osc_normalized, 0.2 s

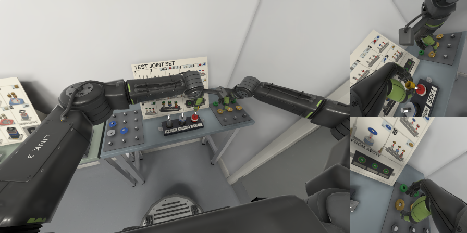R 543 -374 870, 0 -1 -100, 98 -18 0, 46, tips 15 16 124, 23 77 125, 6 78 125, -10 40 66, -21 39 60. L 502 -196 925, 0 -1 -100, -86 52 -1, 16, tips 15 -32 124, 24 -62 125, 6 -62 125, -10 -43 56, -22 -42 51. Base. Head -10 48. Camera 101 -17 1332, 66 -11 -75, -17 -98 0

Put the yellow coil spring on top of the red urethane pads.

[0.000, 0.000, 0.000, 0.000, 0.000, 0.000, 0.03, 0.000, 0.000, 0.000, 0.000, 0.000, 0.000, 0.000, 0.000, 0.000, 0.000, 0.000, 0.000, 0.000, 0.000, 0.000, 0.001, -0.001, -0.024, 0.000, 0.000, 0.000, 0.99, 0.000, 0.000, 0.000, 0.000, 0.000, 0.000, 0.000, 0.000, 0.000, 0.000, 0.000, 0.000, 0.000, 0.000, 0.000, 0.000, 0.000, 0.000, 0.000, 0.000]
